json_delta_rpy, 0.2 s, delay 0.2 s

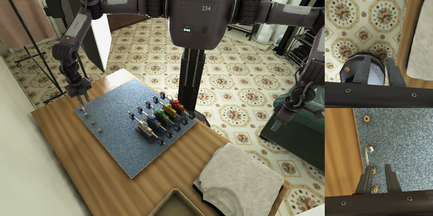R 460 -519 895, 0 1 -100, -85 53 1, 22. L 427 430 928, 0 0 -100, 85 -53 0, 29. Base. Camera 1007 43 1542, -67 -16 -73, -24 97 0

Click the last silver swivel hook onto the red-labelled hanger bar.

{"right": {"position": {"x": 2.1, "y": -4.8, "z": -3.5}}}
